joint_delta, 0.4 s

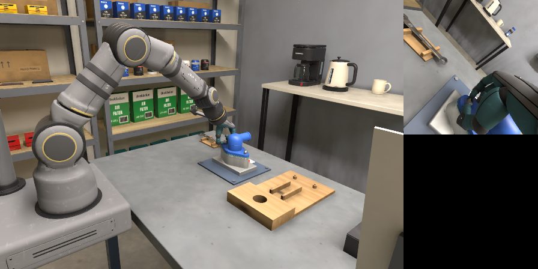R joints 12 32 17 97 -30 17 26, 594 31 889, -1 1 -100, 100 0 -1, 8, tips 16 25 89, 15 54 91, 6 38 63. Torso joints 513. Base. Camera -43 -661 1266, 57 75 -34, 80 -60 2

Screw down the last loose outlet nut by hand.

R500500500500500500500495t489504500i509495500m500500500
